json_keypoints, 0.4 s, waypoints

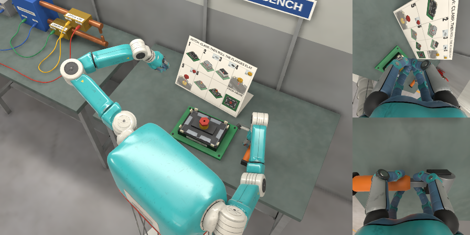R 519 -65 58, 0 -2 -100, 88 -47 1, 27, tips 0 -26 122, 14 0 122, 0 15 122, -27 0 122. L 421 438 330, 55 -14 -82, 77 47 44, 0, tips 0 5 124, 6 0 123, 0 -5 122, -5 0 124. Base. Camera -301 -433 1522, 38 43 -82, 71 -70 -4
{"right": {"points": [519.3, -63.0, 178.4, 498.6, -53.7, 58.2, 540.4, -76.1, 58.6], "thumb": [0.0, -26.2, 122.0], "index": [14.2, 0.0, 121.8], "middle": [0.0, 14.6, 122.3], "ring": [-26.9, 0.0, 121.6]}, "left": {"points": [354.9, 454.9, 429.0, 428.8, 442.8, 334.7, 413.4, 433.4, 326.0], "thumb": [0.0, 4.8, 123.8], "index": [5.5, 0.0, 122.8], "middle": [0.0, -4.9, 121.7], "ring": [-5.4, 0.0, 124.2]}, "base": [0.0, 0.0, 0.000]}

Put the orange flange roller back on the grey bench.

{"right": {"points": [518.5, -63.0, 151.8, 502.0, -59.4, 31.9, 530.0, -75.9, 31.9], "thumb": [0.0, -4.0, 111.1], "index": [-15.6, 2.0, 99.8], "middle": [0.0, -16.3, 99.3], "ring": [2.0, 2.0, 106.4]}, "left": {"points": [354.6, 454.8, 429.1, 428.5, 442.7, 334.8, 413.1, 433.3, 326.1], "thumb": [0.0, -21.1, 103.6], "index": [-26.9, 0.0, 94.7], "middle": [0.0, 24.9, 95.4], "ring": [29.7, 0.0, 93.0]}}
